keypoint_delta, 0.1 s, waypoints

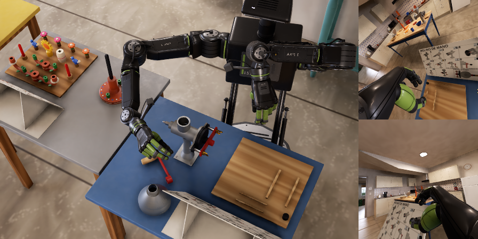R -87 1385 904, 78 36 -51, -17 -67 -72, 42, tips 15 19 124, 24 75 126, 6 75 125, -10 40 66, -21 39 59. L 222 1258 968, -1 100 0, -21 0 98, 34, tips 15 -22 124, 24 -71 125, 6 -71 125, -10 -40 66, -21 -39 60. Base. Camera 2475, -3 80 60, 100 3 0

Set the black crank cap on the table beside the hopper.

R560486478479522496490527502t500501500r500500500l499500500 L500500500499500505501500496t500500500m500499501l500500500 B500500500
